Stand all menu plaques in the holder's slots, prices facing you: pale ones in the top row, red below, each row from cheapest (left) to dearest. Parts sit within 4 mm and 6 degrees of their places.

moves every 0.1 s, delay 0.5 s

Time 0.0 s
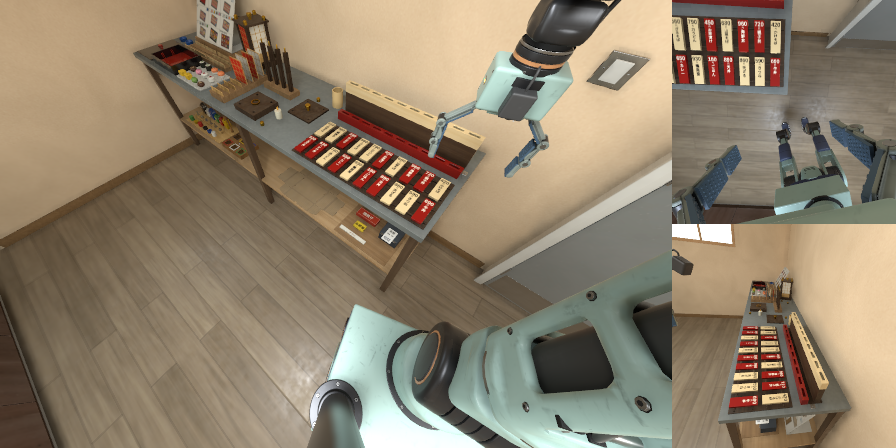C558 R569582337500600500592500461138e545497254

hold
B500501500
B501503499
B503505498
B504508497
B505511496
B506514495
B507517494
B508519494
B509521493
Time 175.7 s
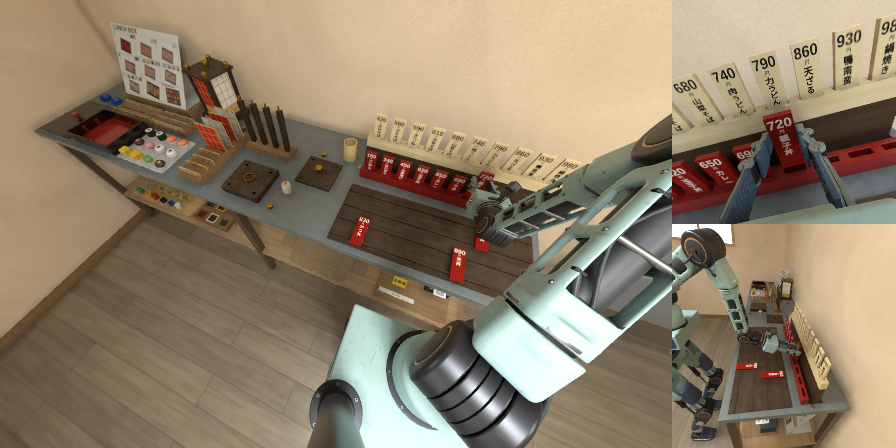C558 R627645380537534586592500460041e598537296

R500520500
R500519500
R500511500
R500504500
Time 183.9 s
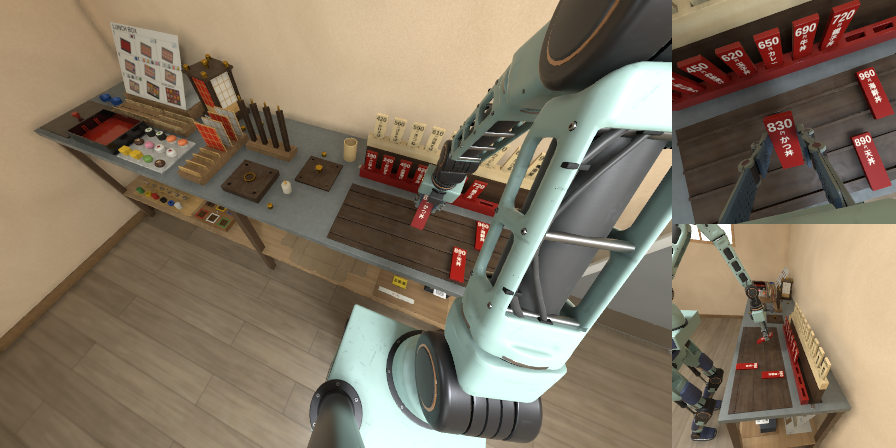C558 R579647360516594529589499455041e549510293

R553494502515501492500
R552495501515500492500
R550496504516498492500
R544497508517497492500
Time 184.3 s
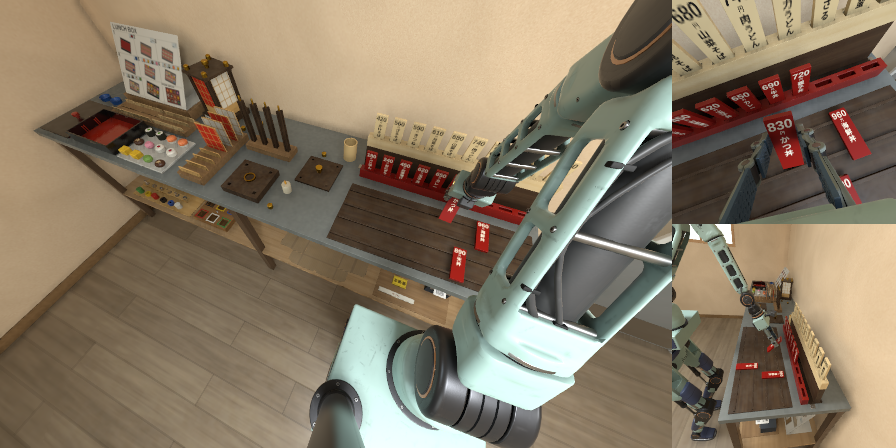C558 R605643363528582550588499452041e561510290

R534499512517496492500
R524500514516496492500e528530515
R517504518515496492500
R511507520514496493500
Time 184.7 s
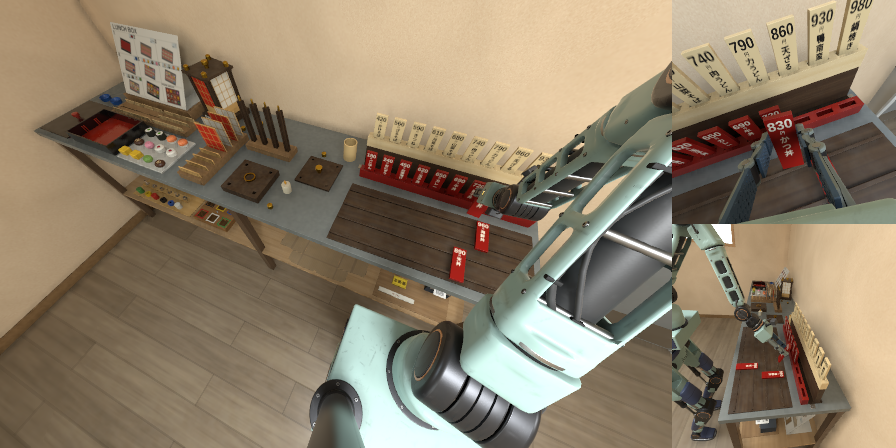C558 R628641364537565567588499452041e577516290

R506508513509497496500
R502507505503499499500
R499506500
R499504500
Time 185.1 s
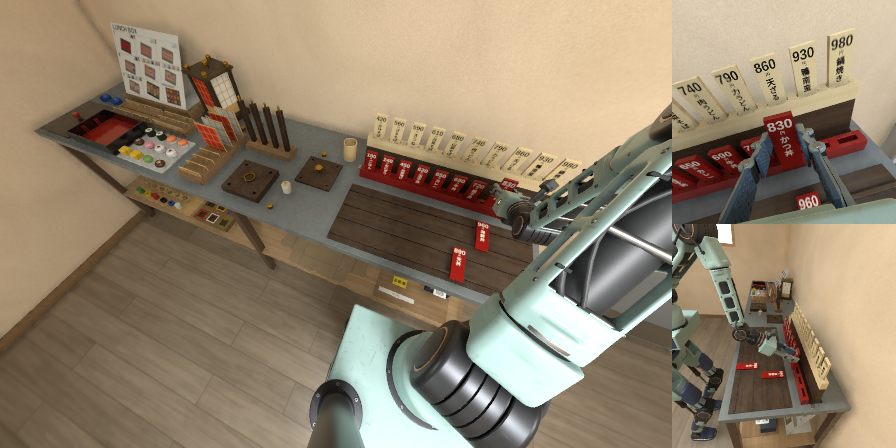C558 R640641370538542582591500458041e590529295

R500503500
R500502500
hold
hold
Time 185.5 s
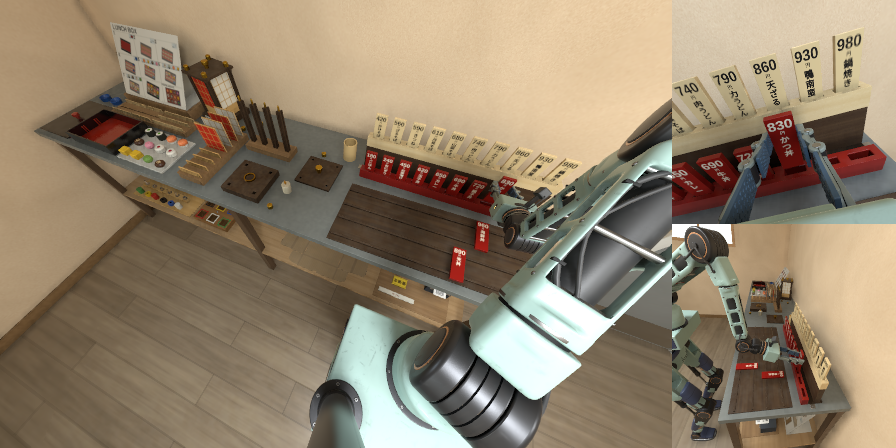C558 R642644374537534586592500460041e595536298

hold
R500503499500501499500
R499506498500502499500
R499512499
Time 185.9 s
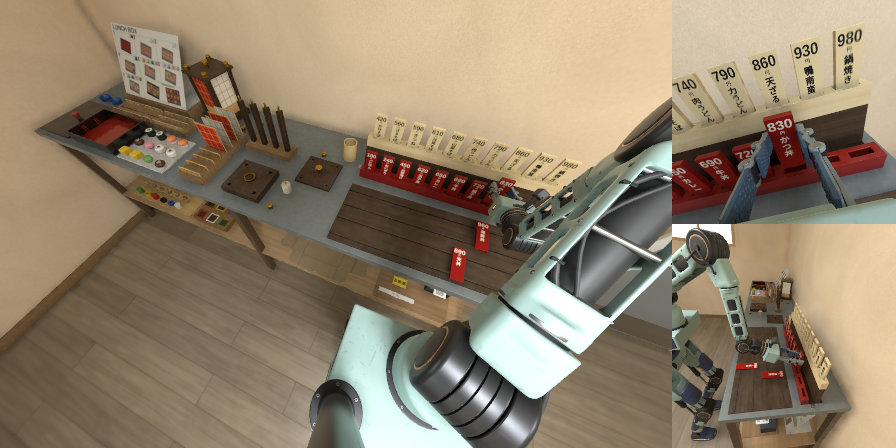C558 R642645373537535586592500460041e595537299

R500516500
R500520500
R500519499
R500512499
hold
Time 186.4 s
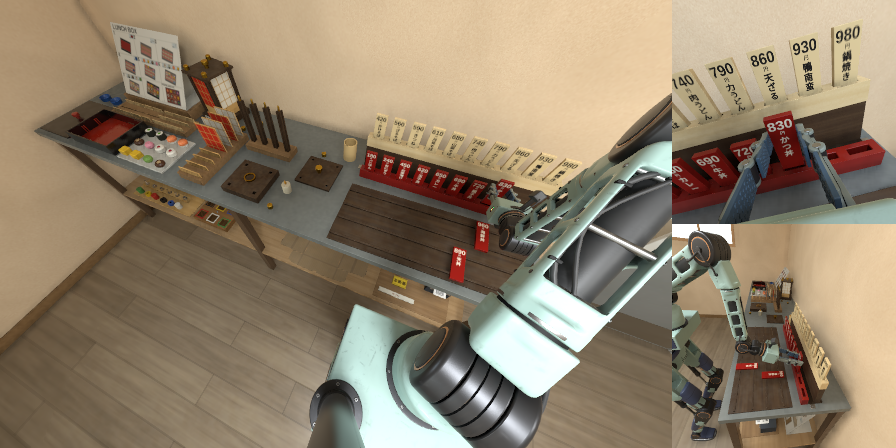C558 R641647373539534585591499459041e595538300

hold
hold
R500501500500500500514
hold
